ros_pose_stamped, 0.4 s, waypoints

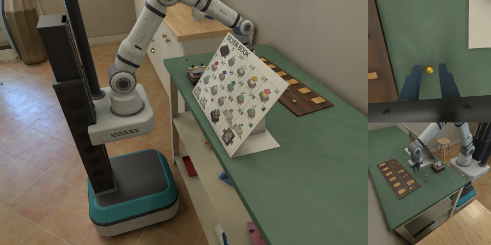R 606 -78 880, 0 -22 -98, -100 0 0, 26. Base. Camera 12 -1033 1506, 23 73 -64, 95 -31 -1
pose: {position: {x: 0.6063, y: -0.0780, z: 0.8795}, orientation: {x: 0.704, y: -0.702, z: 0.076, w: 0.077}}
gripper: {position: 0.0259}
base: {forward: 0.0000, left: 0.0000, turn_left: 0.000}

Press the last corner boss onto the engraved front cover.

pose: {position: {x: 0.6061, y: -0.0796, z: 0.8659}, orientation: {x: 0.704, y: -0.702, z: 0.077, w: 0.077}}
